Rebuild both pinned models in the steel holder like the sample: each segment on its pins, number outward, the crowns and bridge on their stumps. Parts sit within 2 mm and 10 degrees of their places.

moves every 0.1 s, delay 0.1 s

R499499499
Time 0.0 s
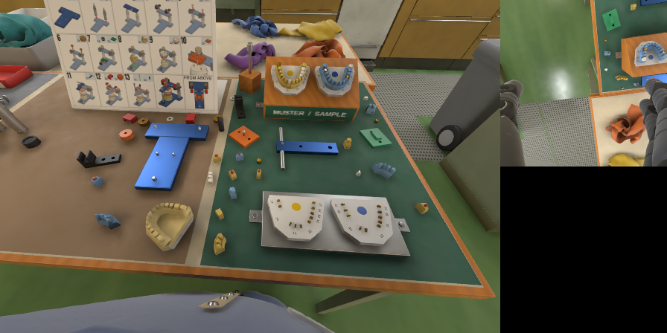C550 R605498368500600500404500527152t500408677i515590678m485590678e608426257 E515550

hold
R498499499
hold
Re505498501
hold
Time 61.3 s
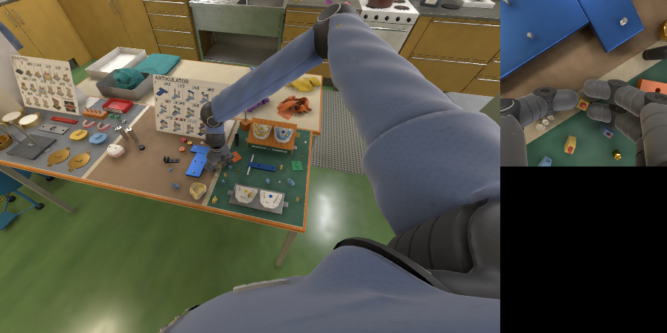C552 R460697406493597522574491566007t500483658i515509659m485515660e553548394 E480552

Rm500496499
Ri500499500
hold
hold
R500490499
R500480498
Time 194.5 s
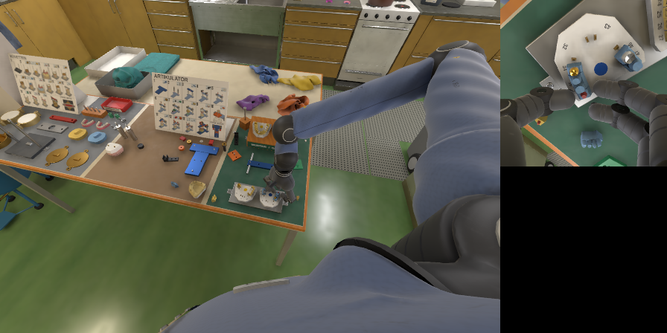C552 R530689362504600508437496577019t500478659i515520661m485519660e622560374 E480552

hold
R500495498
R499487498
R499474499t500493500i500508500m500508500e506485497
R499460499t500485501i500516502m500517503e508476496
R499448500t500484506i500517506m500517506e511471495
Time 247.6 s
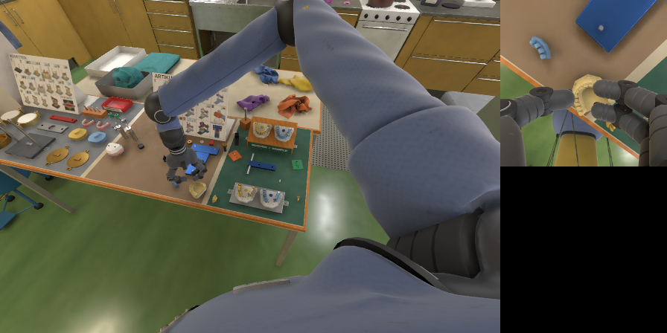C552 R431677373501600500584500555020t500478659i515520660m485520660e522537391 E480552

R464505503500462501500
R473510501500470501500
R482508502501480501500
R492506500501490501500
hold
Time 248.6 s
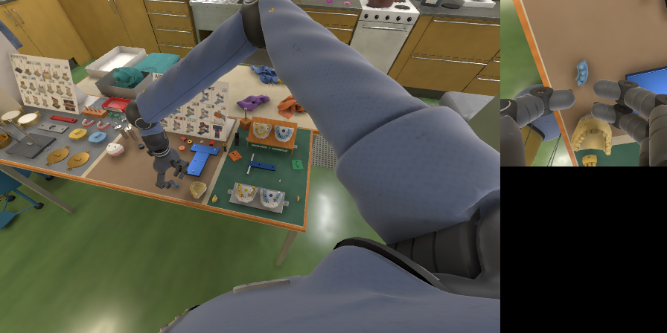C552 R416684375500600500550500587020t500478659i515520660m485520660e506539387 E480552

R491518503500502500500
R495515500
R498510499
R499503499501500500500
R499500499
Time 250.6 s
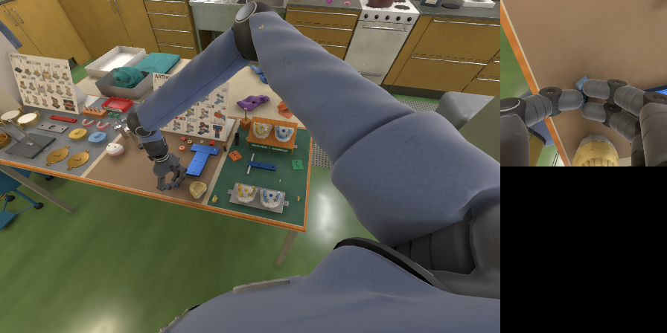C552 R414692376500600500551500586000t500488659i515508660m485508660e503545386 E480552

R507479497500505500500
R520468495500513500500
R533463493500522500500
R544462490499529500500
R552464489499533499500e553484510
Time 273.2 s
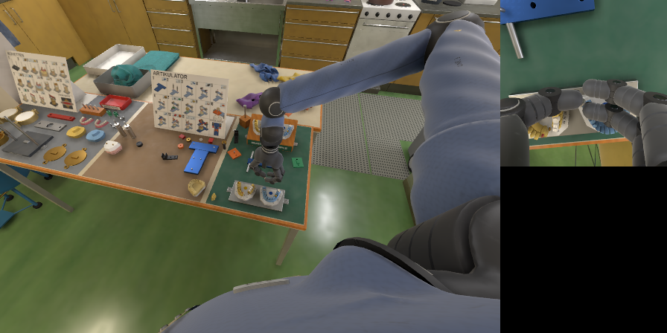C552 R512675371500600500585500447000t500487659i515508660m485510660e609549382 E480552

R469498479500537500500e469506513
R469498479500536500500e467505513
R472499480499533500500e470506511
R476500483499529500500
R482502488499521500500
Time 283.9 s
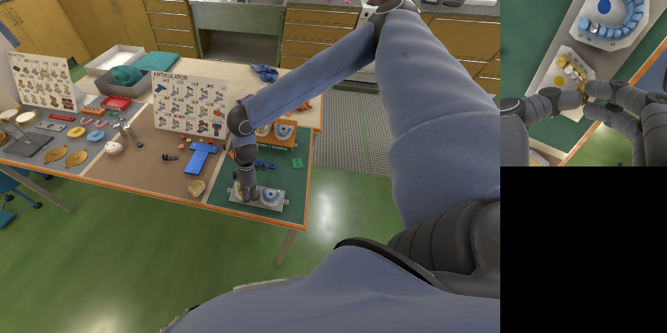C552 R495681358500600500528500404001t500487659i515510660m485510661e583546391 E480552

hold
R499499499
R499500499
hold
hold
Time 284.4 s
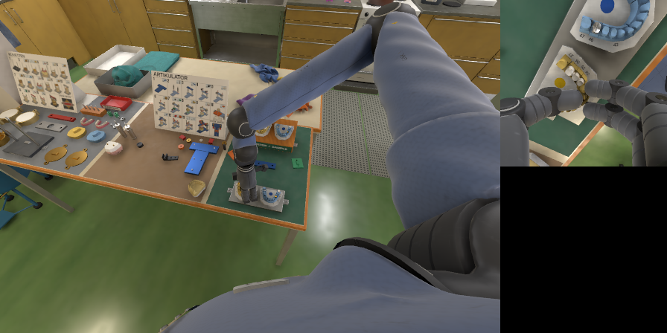C552 R495682358500600501528501404001t500487659i515510660m485510661e583546391 E480552

hold
R500499499
hold
R500500499
R499500499
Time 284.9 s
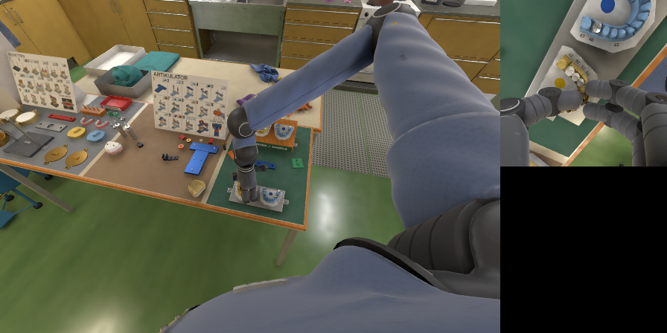C552 R495682358500600501528501404001t500487659i515510660m485510660e583547391 E480552

R499501499
R499502499
hold
R500500499
hold
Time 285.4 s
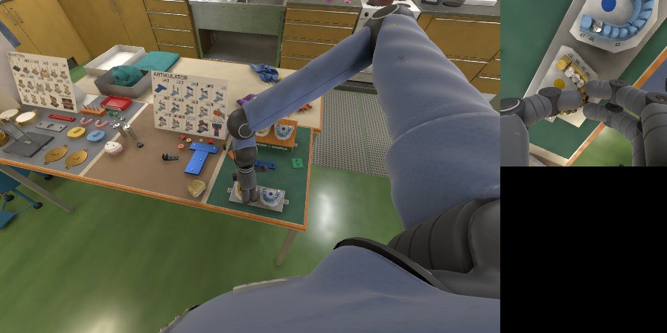C552 R495683358500600501528501404001t500487659i515510660m485510660e583547391 E480552

hold
Rt500501499i500499499m500499499
Rt500500501i500499500m500499500
Rt500498500i500502500m500502500
Rt500497500i500503500m500503500
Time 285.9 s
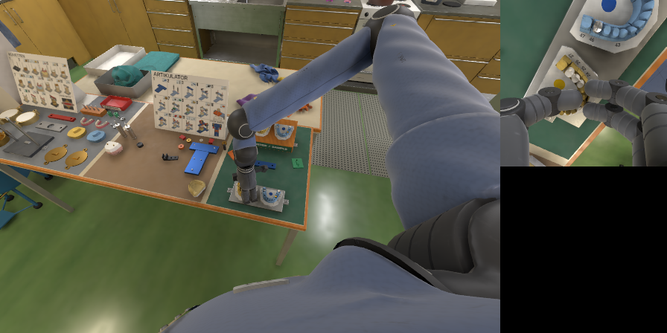C552 R495683358500600501528501404001t500487659i515510660m485510660e583547391 E480552

Rt500496500i500505500m500505500
Rt500495500i500506500m500506500
Rt500497500
hold
hold
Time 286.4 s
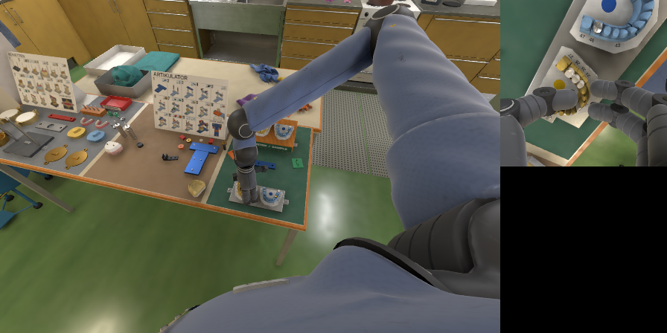C552 R495684358500600501528501404014t500481659i515517660m485517660e583547391 E480552

hold
R499495498
R499488498
R500484498500496500500t500492500i500507500m500508500e506488498
R501484496500489500500t500484500i500516501m500516500e506487498
R502484493500481500500t500481506i500523511m500523510e506488498
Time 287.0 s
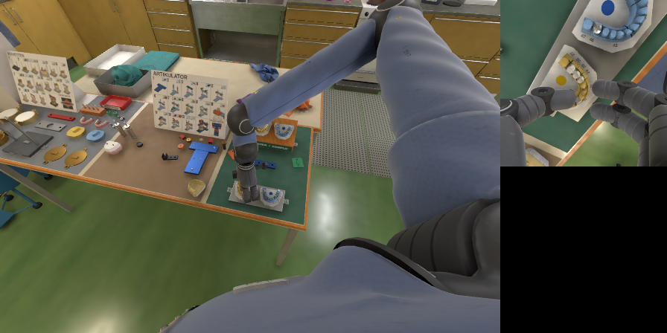C552 R495676357500600501535501406028t500474659i515524660m485524660e584541390 E480552

R502483492500472500500t500480516i500522518m500522518e506486498
R503487489500466500500t500485516e505489498
R504489488500463500500i500506507e505492499
R503492489500463500500e503494499
R503496488500465500500e502497499
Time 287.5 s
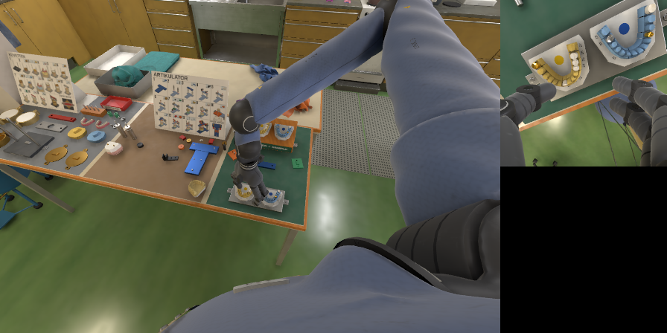C552 R497673353499600501583501445073t500452677i515547678m485547678e584538390 E480552

R503499490500471499500e502500499
R501497494500479500500e502499499
R501499495499488500500
R500499497500495500500
hold
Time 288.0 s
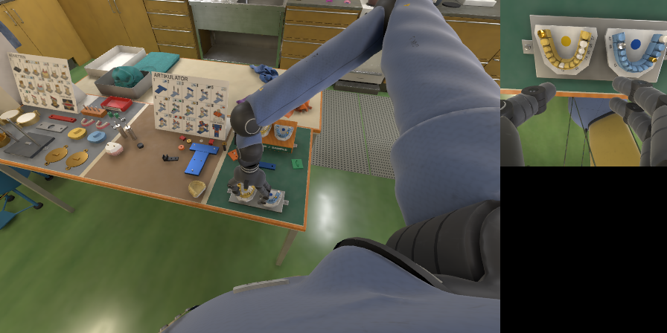C552 R498673350500600500597500477072t500452677i515547678m485547678e584537390 E480552

hold
hold
R499488495t500491500i500508500m500509500
R498477491t500488500i500511500m500511500
R496467487
R495461485e498471496
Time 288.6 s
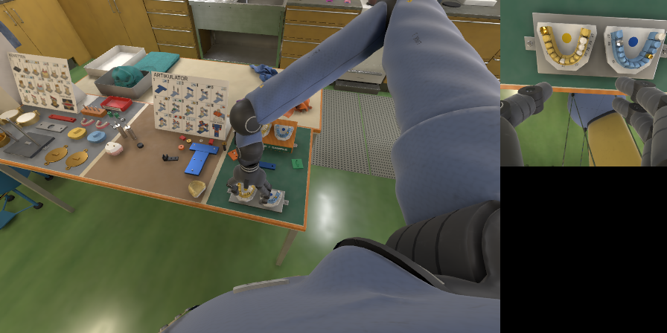C552 R498667347500600500597501476089t500443677i515555678m485555679e583532389 E480552

R495458485e498468495
R495460485e499470494
R496468487e501476495
R498477490499500499500m500501500
R498487495
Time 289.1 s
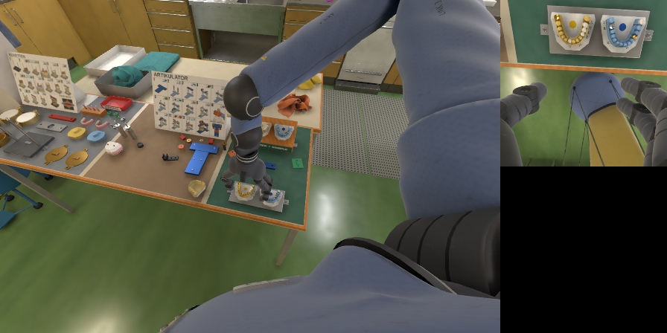C552 R496647341499600501597501476095t500440677i515558678m485557678e581516387 E480552

hold
R499499499
hold
hold
hold
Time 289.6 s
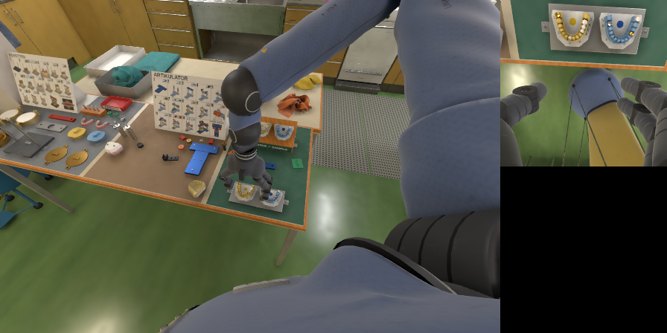C552 R496645340500600500597500476095t500440677i515558678m485558678e581515387 E480552

hold
hold
hold
hold
hold
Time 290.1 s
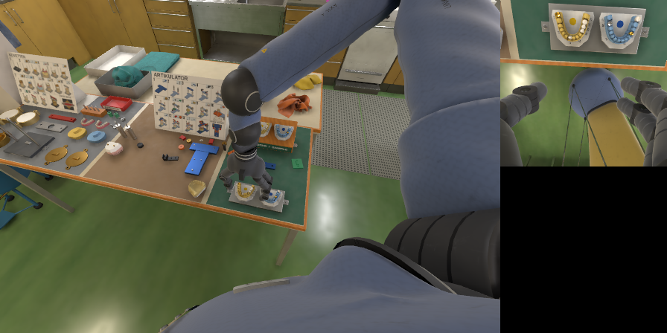C552 R496645340500600500597500476095t500440677i515558678m485558678e581515387 E480552

hold
hold
hold
hold
hold
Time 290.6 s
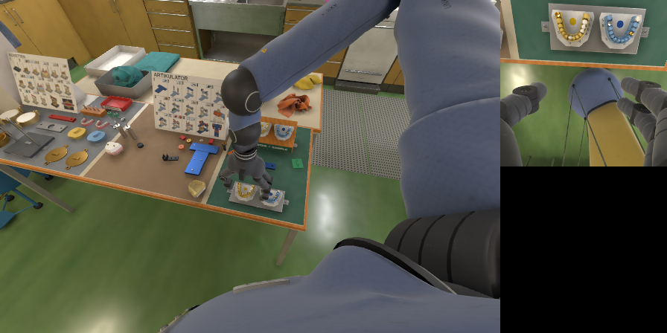C552 R496645340500600500597500476095t500440677i515558678m485558678e581515387 E480552

done
